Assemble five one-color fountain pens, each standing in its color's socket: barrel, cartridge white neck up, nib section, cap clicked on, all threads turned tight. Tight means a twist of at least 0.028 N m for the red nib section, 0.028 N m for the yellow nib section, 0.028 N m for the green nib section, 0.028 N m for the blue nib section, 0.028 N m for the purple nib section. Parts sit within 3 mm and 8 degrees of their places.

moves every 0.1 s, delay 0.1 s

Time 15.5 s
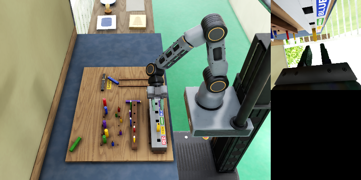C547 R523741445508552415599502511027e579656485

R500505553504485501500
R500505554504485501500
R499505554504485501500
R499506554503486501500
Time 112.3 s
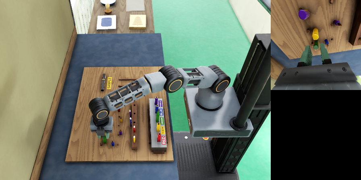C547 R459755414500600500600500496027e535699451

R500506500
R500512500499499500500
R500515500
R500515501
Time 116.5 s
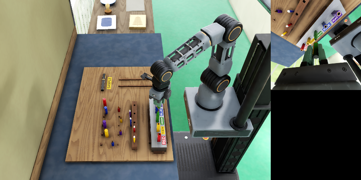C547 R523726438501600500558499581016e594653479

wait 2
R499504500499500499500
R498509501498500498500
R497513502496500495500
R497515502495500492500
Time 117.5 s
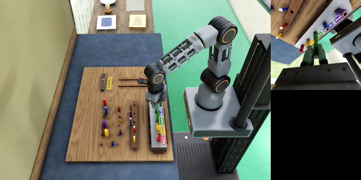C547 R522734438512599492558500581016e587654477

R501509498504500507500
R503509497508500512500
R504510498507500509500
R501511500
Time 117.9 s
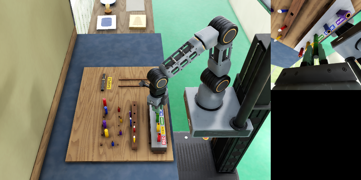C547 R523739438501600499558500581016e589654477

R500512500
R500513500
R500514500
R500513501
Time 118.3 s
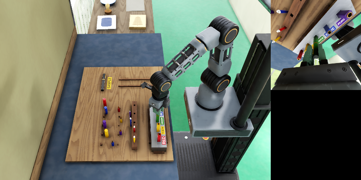C547 R523740437500600500559500581016e589654476

R500509501
R500503501
R500498500
R500494500
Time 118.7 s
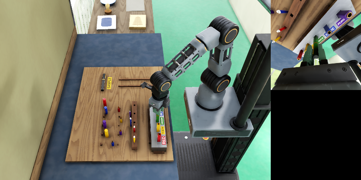C547 R523740438500600500559500581016e589654477

R500494500
hold
hold
hold
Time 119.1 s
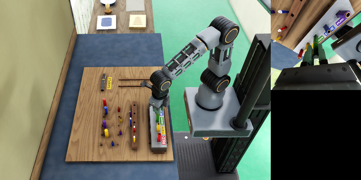C547 R523739438500600500559499581016e590654477

hold
R500502501
R500505501500500500511
R500504500
hold
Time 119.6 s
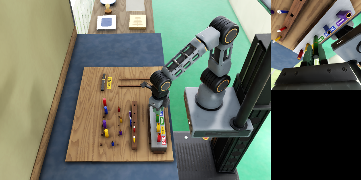C547 R523740438500600500559500581016e589654477

hold
hold
hold
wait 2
R500488500
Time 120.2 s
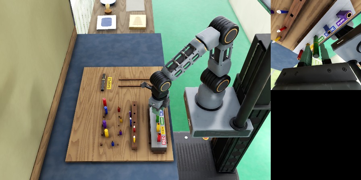C547 R523740438500600500559499581027e589654476

R500476500
R499473499
R495478496500498500500
R484489485500490500500
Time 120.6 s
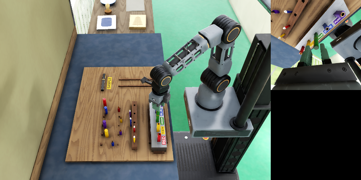C547 R522730437500600500558500582027e592654478

R474500475500480500500
R467509468500472500500
R466514466500467500500
R466518467500465501500
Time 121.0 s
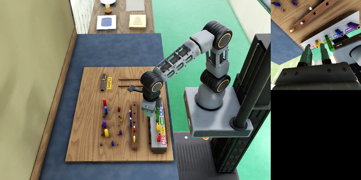C547 R509732424501600501522499598027e577658468

R467521468499465501500
R470524471499468500500
R475526475500472500500
R484525484500482501500
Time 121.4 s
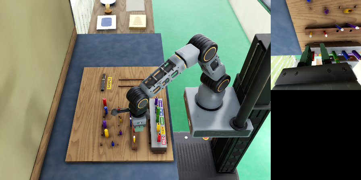C547 R496742412501600501475499597027e563667457

R492520492499493501500
R497511498
hold
R500500501500500500500
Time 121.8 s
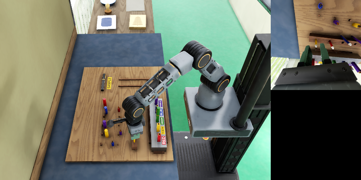C547 R494748410500600500469500595027e560669455

hold
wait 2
R500507500
R500514500
R500515500
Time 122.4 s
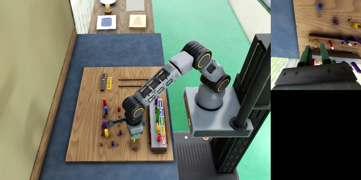C547 R494750410500600500469500595027e559670455

R501512501
R500507500
R500502500500499500500
hold
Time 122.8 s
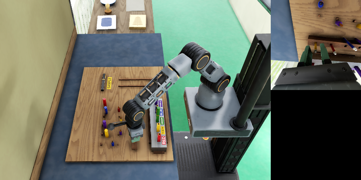C547 R494754410500600500468500595027e559671454

R500499500500500500479
R500500500
hold
hold
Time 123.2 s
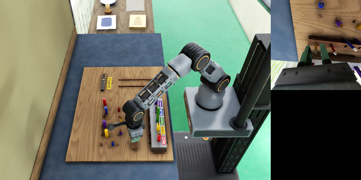C547 R494754410500600500468500595022e559671454

hold
hold
hold
hold
R500486500500500500497
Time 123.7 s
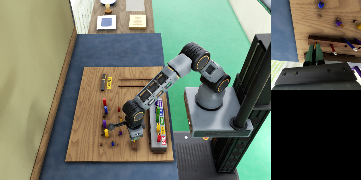C547 R494754410500600500468500595006e559671454

R501472501500498500500
R507464504500491500500
R515463507500481500500
R524466511500472500505
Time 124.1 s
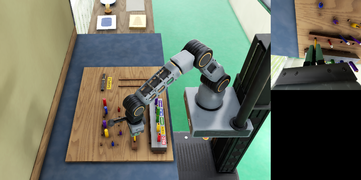C547 R496742411500600500459500591006e565666458

R531471515500467500500
R535476517500465500500
R536480518501465500500
R536485517501467499500
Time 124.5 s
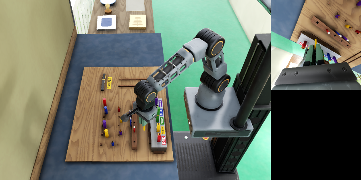C547 R510730417499600499420500560006e579657467

R534490516501472499500
R524499512500483500500
R514507507500493500500
hold
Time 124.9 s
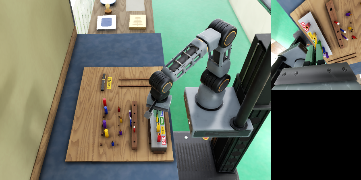C547 R522727423499600500405499530006e588655474

R501502500
hold
hold
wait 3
R500506500
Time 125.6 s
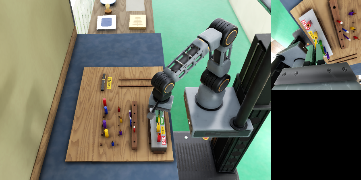C547 R523728423500600500405500530006e588655474

R500511501500500499500
R499512501
R499512500
R500517500
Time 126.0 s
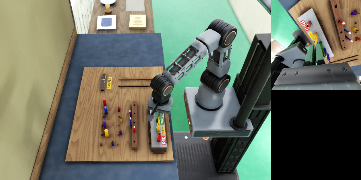C547 R523733424501600500405501530006e586655472

R501522500
R500524500
R500523500
R500517500
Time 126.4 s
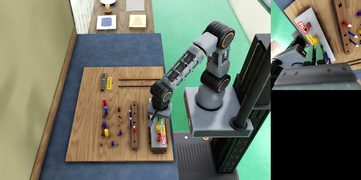C547 R523743424501600500405501530006e583656470

R500512500500500500521
hold
R500501500
hold
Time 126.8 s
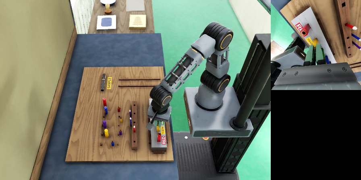C547 R523747423501600500405501530009e582656469

hold
hold
hold
hold
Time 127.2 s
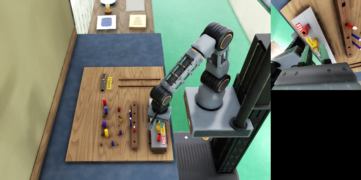C547 R523746424501600500405501530027e582656469

R499487500500499500500
R496474502500496500500
R486470507499486500500
R475476511500476500500
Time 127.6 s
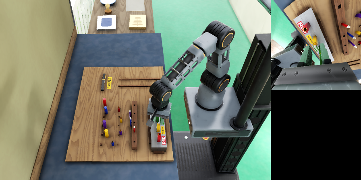C547 R520738425500600500402501520027e584656471

R466487514500469500500
R462498516500465500500
R461506517500464501500
R462510517500464501500
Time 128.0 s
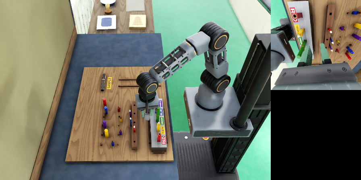C547 R504735432501600500404501471027e575658470

R463514516500464501500
R464517515500465501500
R465520515500465501500
R467522514500465500500
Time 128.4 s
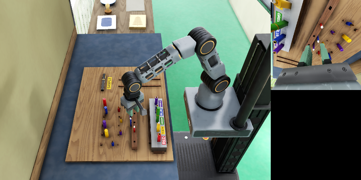C547 R489742439501600500433500426027e563663468

R470526513500467500500
R474529512500472501500
R483526508500483501500
R491520503500493501500
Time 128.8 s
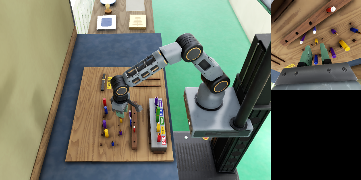C547 R478754444501600500467500406027e552671467

R497511500
hold
R501500500500500500500
hold
R500500500
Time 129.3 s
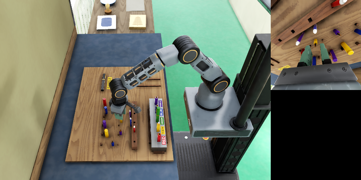C547 R477757444500600500468500405027e551672467

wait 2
R500507500
R501514500
R501519500
R500519500
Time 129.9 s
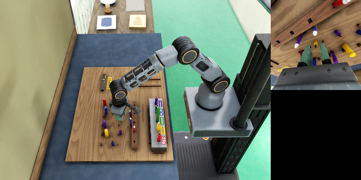C547 R477761444500600500468500405027e549673467

R500516500
R500511500
hold
hold
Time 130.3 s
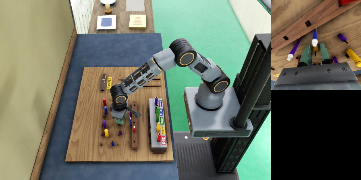C547 R477767444501600500468500405027e548675466

R500500500501500500481
hold
hold
hold
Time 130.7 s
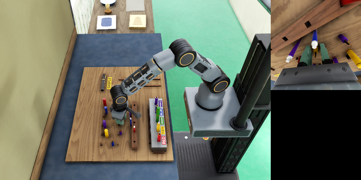C547 R477767444501600501468501405027e548675466

hold
hold
hold
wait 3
R500487500
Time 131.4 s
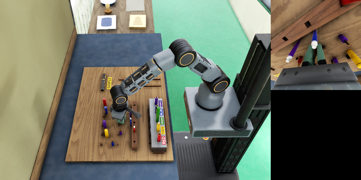C547 R477767444500600501468501405011e548675466

R502473500500499500500
R510461496499496501500
R520455492499493500500
R530457487500491500500
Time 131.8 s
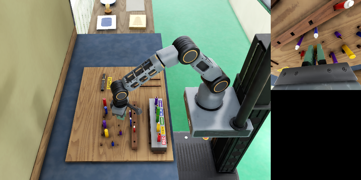C547 R480754443499600500472500404011e556668467

R537464484500490500500
R542472482500490499500
R546477480500490499500
R548482479500490499500
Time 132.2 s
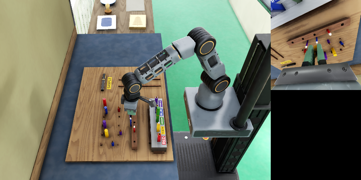C547 R497739435500600500487500401011e572659469

R549487479500490500500
R546493480500491500500
R541498482500493499500
R528505488
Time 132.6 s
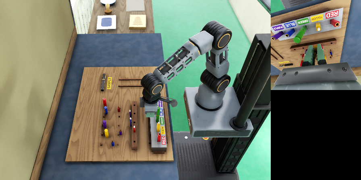C547 R517734426499600500501500400011e585655472

R515509493
R505507497
R501503499
hold
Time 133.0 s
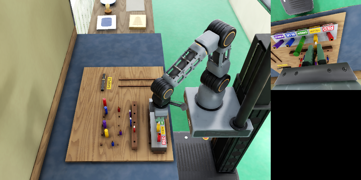C547 R523737423500600500502500400011e586655472

hold
hold
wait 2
R500505500
R500510501
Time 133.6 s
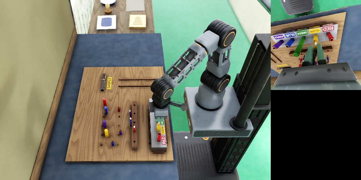C547 R523738423500600500502500400011e585655472

R500512501
R500511500
R500510500
R500509500
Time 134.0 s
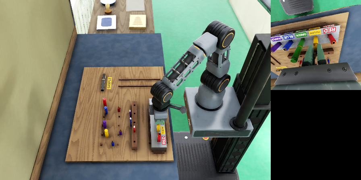C547 R523743424500600500502500400011e584656470

hold
hold
R500502500
hold
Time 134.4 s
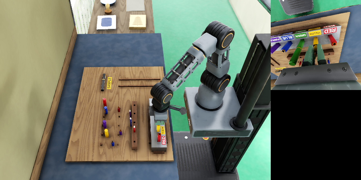C547 R523744424500600500502500400011e583656470

hold
R500502500500524500500
R500502500500549500500
R500502500500559500500
R500502500500560500500
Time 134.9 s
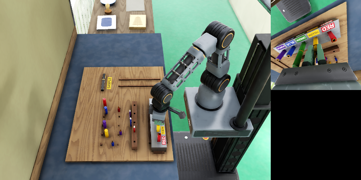C547 R523744424500600500457500410011e584656470

R500502500500560500500
R500502500500560500500
R500502500500560500500
R499502500500560500500
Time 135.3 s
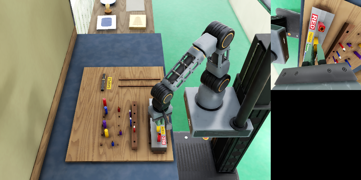C547 R523744423499600500403499477011e584656470

R499502500500560499500
R500502501500560499500
R500502501500560500500
R500502500500560500500
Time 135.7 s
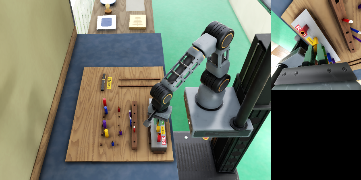C547 R523744424500600500421500562011e583656470

R500502500500560500500
R500502501500560500500
R500502501500560500500
R500502500500560499500
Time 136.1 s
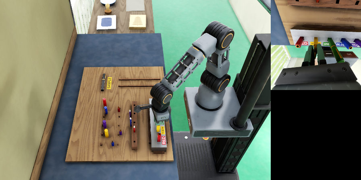C547 R523744424500600500499500600011e583656470

R500502500500560499500
R500502501500560500500
R501502501500560500500
R500502500500560500500
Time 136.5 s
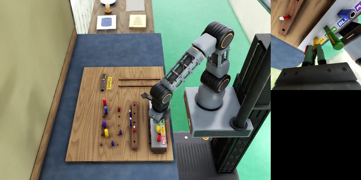C547 R523744424500600500577500563011e583656470

R500502500500560500500
R500502500500556500510
R500502500500536500508
hold
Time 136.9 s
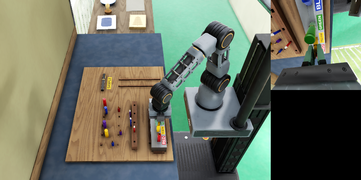C547 R523744424500600500599500486011e583656470

hold
R500500500500496500500
R500500500500475500500
R500500500500453500500
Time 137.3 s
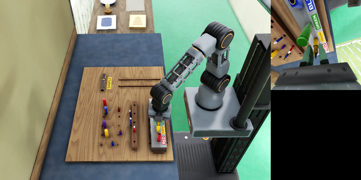C547 R523744424500600500599500488019e583656470

R500500500500443500500
R500500500500441500500
R500500500500441500500
R500500500500440500500
